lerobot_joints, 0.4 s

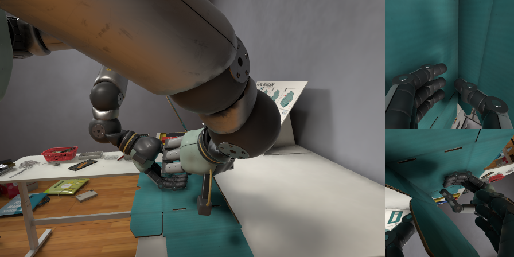R joints 95 41 -124 81 -15 52 -20, 587 -98 100, -14 83 -54, -98 -4 19, 76, tips 0 -46 145, 23 47 147, 0 48 146, -23 47 147. L joints 97 5 -133 111 -46 -66 -2, 575 -2 33, 83 -17 -52, 51 -10 85, 11, tips 0 15 145, 23 -14 147, 0 -13 146, -23 -14 147. Torso joints 737. Base. Camera 538 -509 269, 12 97 -22, 99 -12 -1
{"right_j1.pos": 95.2, "right_j2.pos": 40.9, "right_j3.pos": -123.6, "right_j4.pos": 80.7, "right_j5.pos": -14.6, "right_j6.pos": 52.3, "right_j7.pos": -19.6, "right_grip.pos": 60, "right_thumb_x.pos": 0.0, "right_thumb_y.pos": -46.2, "right_thumb_z.pos": 144.8, "right_index_x.pos": 23.0, "right_index_y.pos": 47.1, "right_index_z.pos": 146.9, "right_middle_x.pos": 0.0, "right_middle_y.pos": 47.5, "right_middle_z.pos": 146.2, "right_ring_x.pos": -23.0, "right_ring_y.pos": 46.9, "right_ring_z.pos": 146.8, "left_j1.pos": 97.3, "left_j2.pos": 5.1, "left_j3.pos": -133.0, "left_j4.pos": 111.2, "left_j5.pos": -45.5, "left_j6.pos": -65.6, "left_j7.pos": -2.5, "left_grip.pos": 9, "left_thumb_x.pos": 0.0, "left_thumb_y.pos": 15.4, "left_thumb_z.pos": 145.0, "left_index_x.pos": 23.0, "left_index_y.pos": -13.7, "left_index_z.pos": 146.6, "left_middle_x.pos": 0.0, "left_middle_y.pos": -13.5, "left_middle_z.pos": 146.2, "left_ring_x.pos": -23.0, "left_ring_y.pos": -13.8, "left_ring_z.pos": 146.7, "t1.pos": 736.9, "forward.pos": 0.0, "left.pos": 0.0, "turn_left.pos": 0.0}

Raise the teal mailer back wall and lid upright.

{"right_j1.pos": 87.3, "right_j2.pos": 33.3, "right_j3.pos": -115.9, "right_j4.pos": 60.9, "right_j5.pos": -15.1, "right_j6.pos": 62.2, "right_j7.pos": -10.6, "right_grip.pos": 61, "right_thumb_x.pos": 0.0, "right_thumb_y.pos": -47.5, "right_thumb_z.pos": 144.8, "right_index_x.pos": 23.0, "right_index_y.pos": 47.0, "right_index_z.pos": 146.7, "right_middle_x.pos": 0.0, "right_middle_y.pos": 47.7, "right_middle_z.pos": 146.1, "right_ring_x.pos": -23.0, "right_ring_y.pos": 47.2, "right_ring_z.pos": 146.8, "left_j1.pos": 96.6, "left_j2.pos": 4.6, "left_j3.pos": -133.7, "left_j4.pos": 110.7, "left_j5.pos": -44.7, "left_j6.pos": -66.0, "left_j7.pos": -2.5, "left_grip.pos": 17, "left_thumb_x.pos": 0.0, "left_thumb_y.pos": 15.8, "left_thumb_z.pos": 145.1, "left_index_x.pos": 23.0, "left_index_y.pos": -22.7, "left_index_z.pos": 148.7, "left_middle_x.pos": 0.0, "left_middle_y.pos": -23.0, "left_middle_z.pos": 148.5, "left_ring_x.pos": -23.0, "left_ring_y.pos": -23.3, "left_ring_z.pos": 148.7, "t1.pos": 736.1, "forward.pos": 0.0, "left.pos": 0.0, "turn_left.pos": 0.0}
